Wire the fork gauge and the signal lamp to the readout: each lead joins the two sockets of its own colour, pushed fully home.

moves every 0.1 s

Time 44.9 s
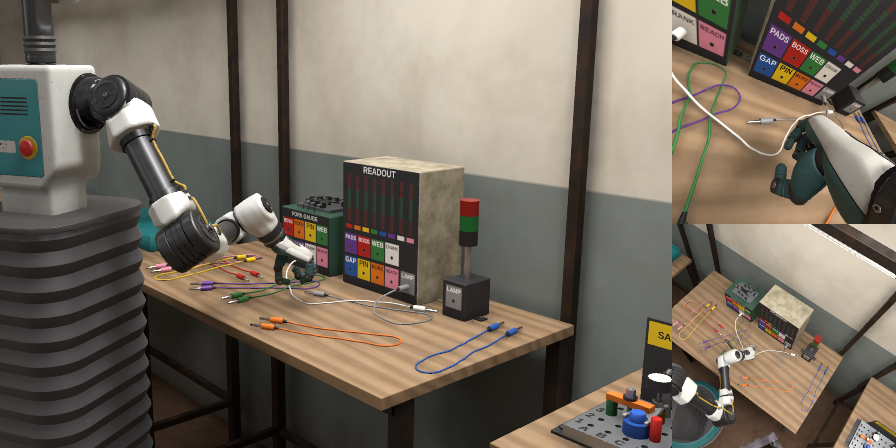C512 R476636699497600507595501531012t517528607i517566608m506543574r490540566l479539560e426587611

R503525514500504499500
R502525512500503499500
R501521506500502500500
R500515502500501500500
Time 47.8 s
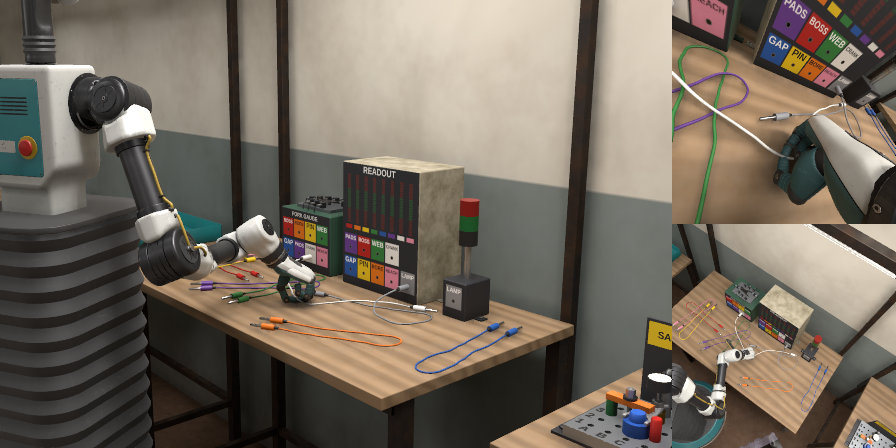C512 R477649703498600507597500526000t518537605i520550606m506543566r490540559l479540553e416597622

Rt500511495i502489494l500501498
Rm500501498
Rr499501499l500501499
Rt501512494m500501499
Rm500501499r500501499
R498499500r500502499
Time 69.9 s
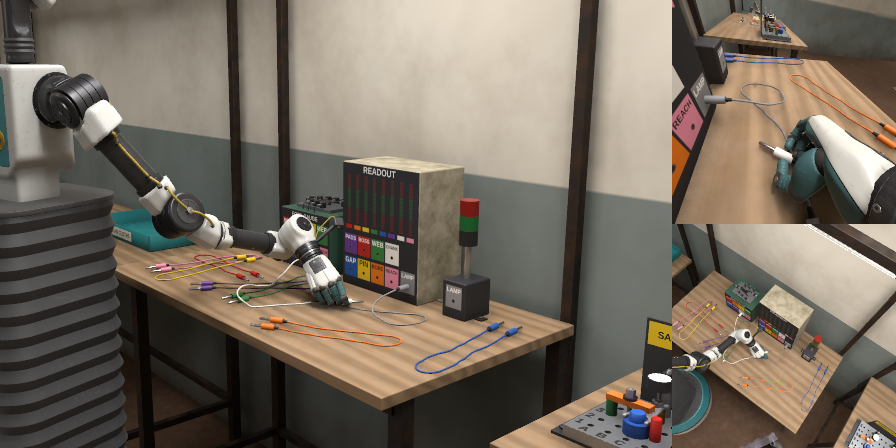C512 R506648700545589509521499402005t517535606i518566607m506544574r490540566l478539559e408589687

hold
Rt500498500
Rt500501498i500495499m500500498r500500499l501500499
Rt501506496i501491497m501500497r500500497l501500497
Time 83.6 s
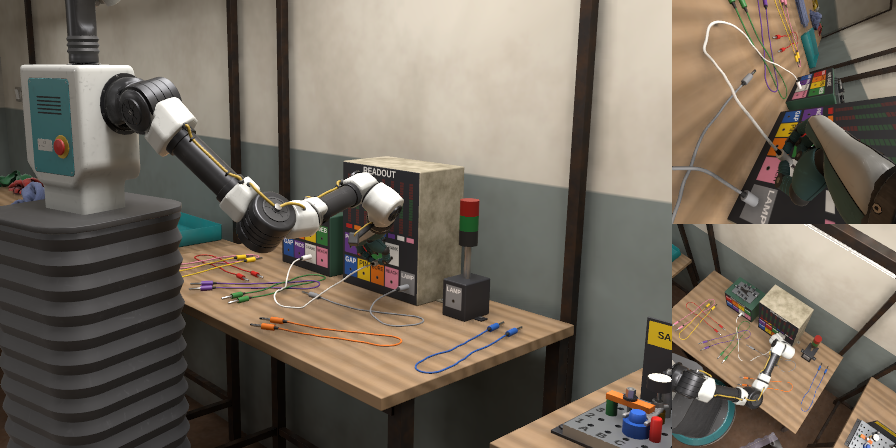C512 R527623705538587532436500577002t515534607i518557609m507545563r490543556l478542551e464579622

R505498503497500504500
R504498504
R503499504
R502498505
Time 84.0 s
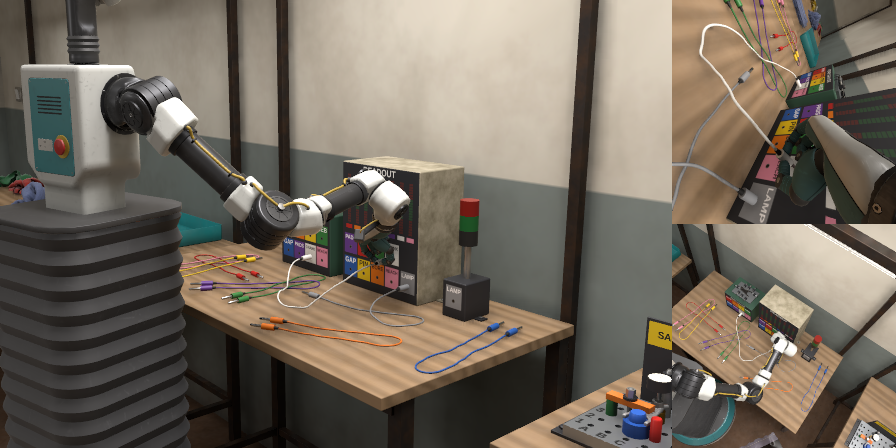C512 R529624707536588530436500577002t515534606i518557609m507545563r490543556l478542551e466579628

R501497505
R500498504
hold
R500498502t500509495i502489493
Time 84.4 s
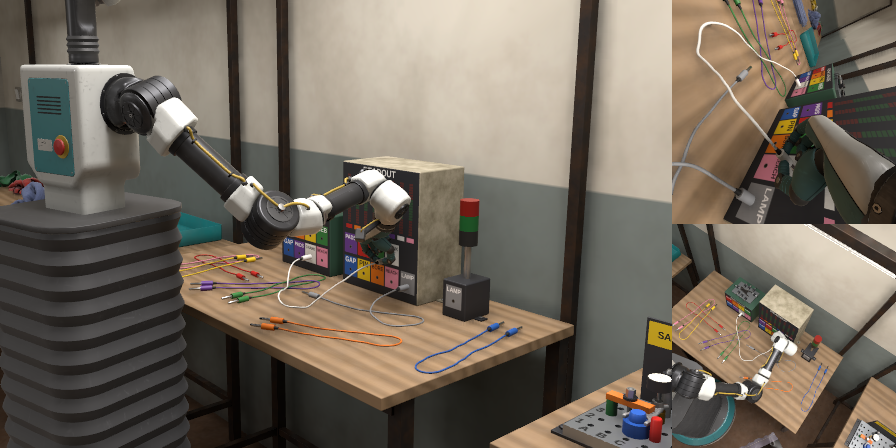C512 R529623708536588530436500577002t515534607i518557609m507545563r490543556l478542551e466579630

Rt500511494i502487492
Rt500513493i503485491
Rt501514492i502485490
Rt501516490i499487491
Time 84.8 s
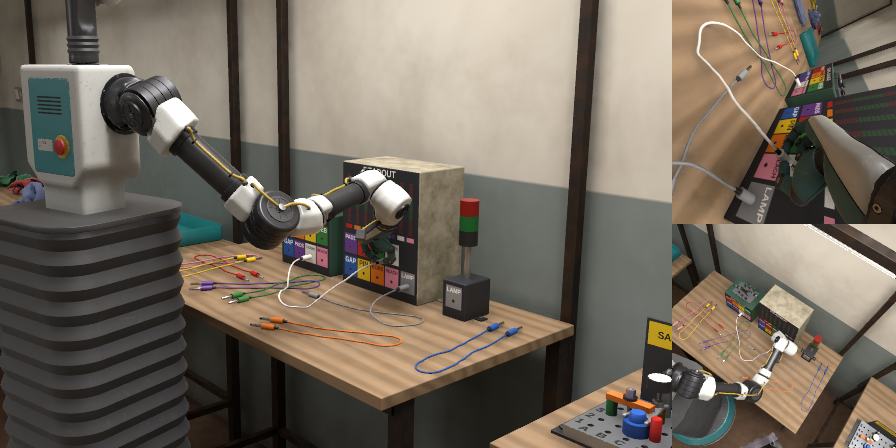C512 R530624708536588530436500577002t514534606i519557608m507545563r490543556l478542551e466579630

R499498502503500496500t502517490i502484489
R500497502508500490500i504483487
R500497502512500485500
R501497502515500482500
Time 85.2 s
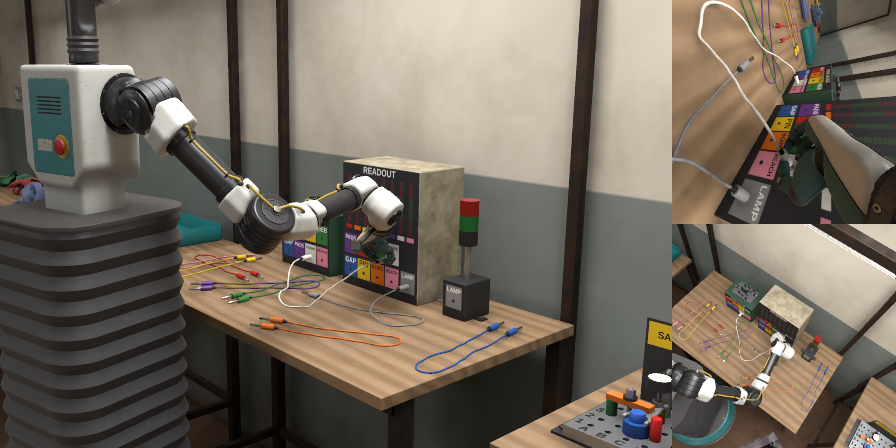C512 R530623709548578540436500577002t514534607i519557608m507545563r490543556l478542551e464580624

R502498502516500481500
R501498502515499482500t501512493i503486491
R501497502510500487500t501513493
R501496502503500496500t502515492i503484489
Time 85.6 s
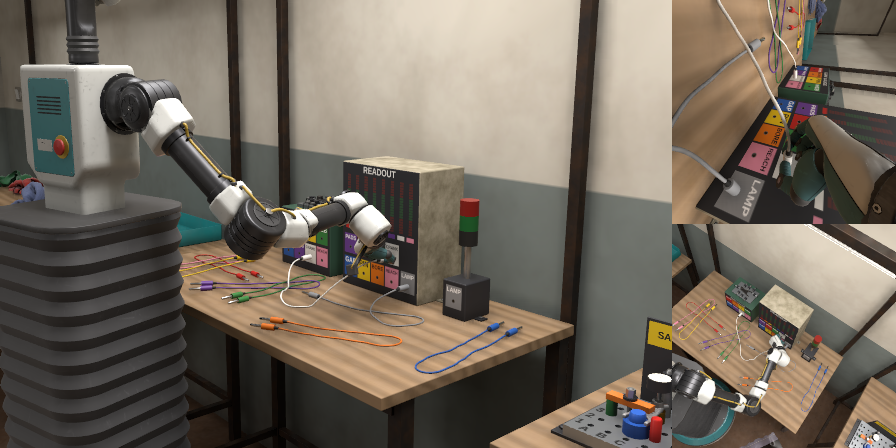C512 R531623709562559552436500577001t513534606i518557608m507545563r490543556l478542551e460580614

R501496502499500501500t503516491i504483488
Rt503516491
hold
hold
R500496503t505522486i505477482
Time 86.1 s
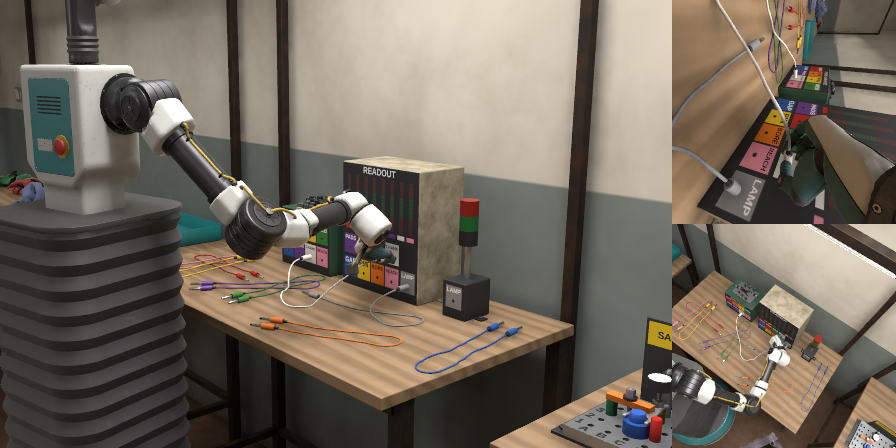C512 R531623709562560551436500577001t513535606i519556608m507545563r490543556l478542551e460580614

Rt505525483i505475479
R501495504t506526482i506474478
R502495505500499500500i505476479
R504494507t506525483
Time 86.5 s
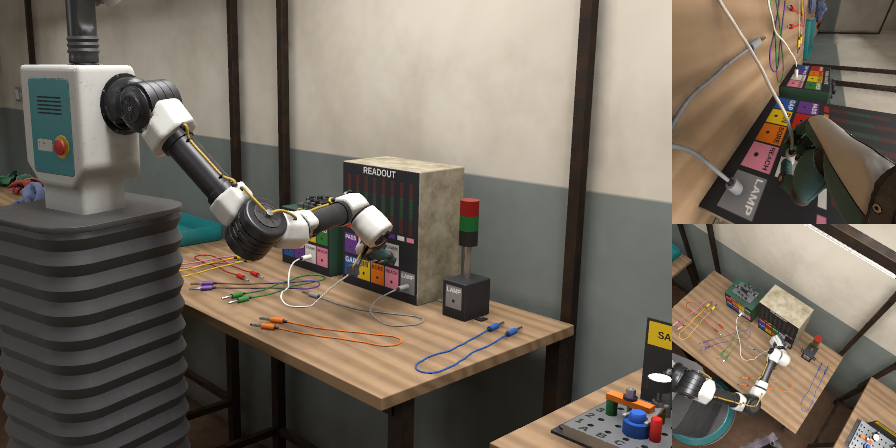C512 R532624709562560551436500577000t514539603i520549605m507545562r490543556l478542551e460581615

R506493509t508526482i505477481
R506491511t508525483i505480483
R509491513
R511491514t508526483i505479482
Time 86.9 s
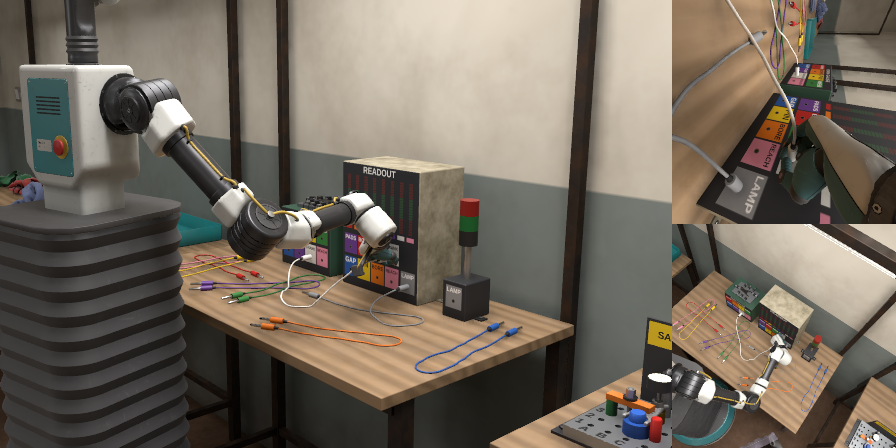C512 R535624711561560551436500577000t514540605i520547607m507545562r490543556l478542551e461582619

R509491513t508528480i505479479
R505490510i506478478
R506491510
R507491510i506478477
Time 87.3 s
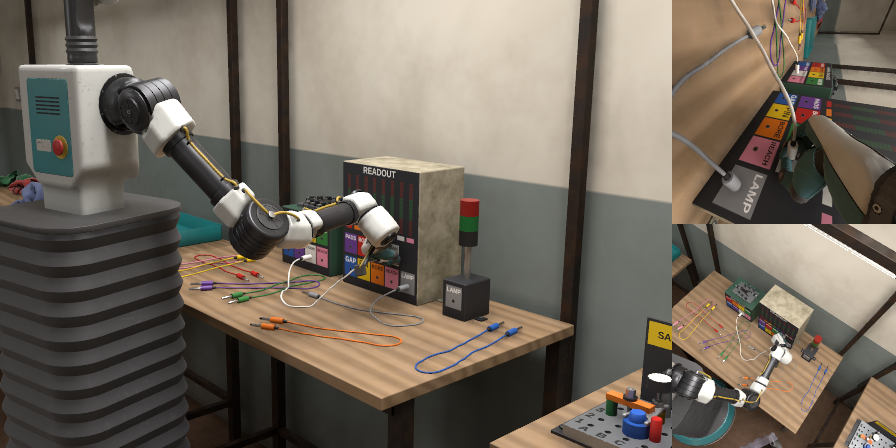C512 R536624712561560551436500577000t514540606i520547607m507545562r490543556l478542551e461582622

hold
hold
R501491507t508525482i505481481m500500501r500500501l500500501
R497491504t506513492i502494491m500499505r500500503l500500503
